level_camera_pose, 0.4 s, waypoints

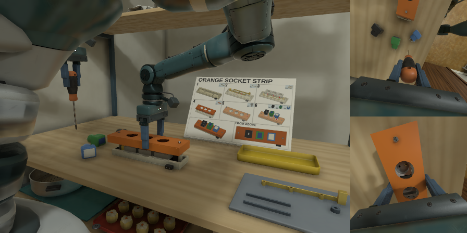R -68 214 648, 0 100 0, -45 0 -90, 78. L -352 36 730, 2 100 -1, -40 0 -92, 33. Base. Camera 281, 0 20 98, 100 -1 0
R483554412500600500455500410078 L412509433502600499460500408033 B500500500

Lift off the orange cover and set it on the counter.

R480552400500600500455500410068 L412509432501600500460500408000
